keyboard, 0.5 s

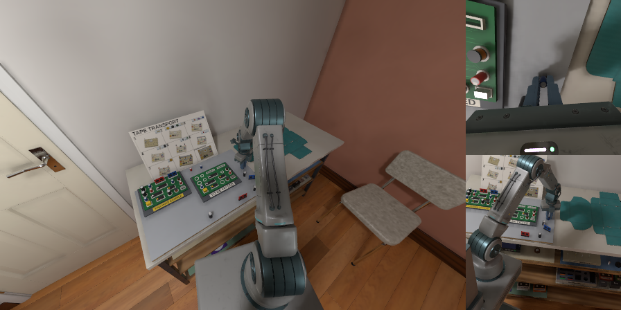R 62 695 630, 0 100 0, 65 0 76, 12. Base. Camera 727, 0 69 72, 100 0 0

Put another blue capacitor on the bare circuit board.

> a2 r24 s2 x12
